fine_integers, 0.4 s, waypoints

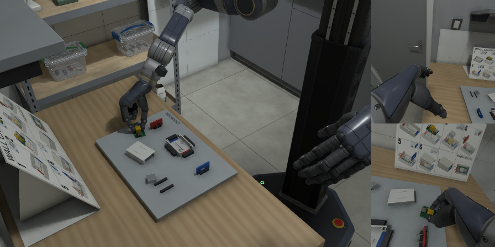R 461 -370 856, 21 31 -93, 84 -54 1, 4, tips 15 33 125, 16 60 126, 6 43 75, -10 40 66, -21 39 60. L 516 183 1122, 12 -65 -75, -99 -10 -7, 96, tips 15 12 123, 21 -106 124, 4 -106 125, -13 -107 122, -28 -104 102. Base. Camera 1041 339 1605, -58 -51 -64, -64 77 -3
46063,-36962,85628,-25595,-14064,-5015,424,1518,3251,12512,1605,6013,12624,617,4337,7462,-990,3991,6577,-2141,3904,5959,51619,18318,112176,19038,-17723,7839,9600,1502,1196,12310,2112,-10563,12425,396,-10616,12531,-1257,-10692,12153,-2815,-10436,10223,0,0,0

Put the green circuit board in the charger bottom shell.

46111,-36963,85807,-25517,-14169,-4988,0,1647,4859,11974,1866,4358,11987,622,4354,6957,-983,4022,6072,-2034,3955,5606,51642,18318,112166,19030,-17729,7855,9600,1501,1195,12310,2112,-10562,12425,396,-10616,12531,-1257,-10692,12153,-2815,-10436,10223,-15,17,1
